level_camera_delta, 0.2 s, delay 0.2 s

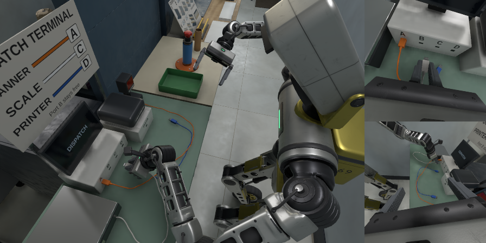R 108 511 644, -46 49 -74, -87 -42 26, 110. L -196 704 348, -67 71 19, 28 0 96, 17. Base. Camera 778, 0 78 62, 100 0 0

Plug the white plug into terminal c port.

R500500500 L473518540500500500483 B500500500
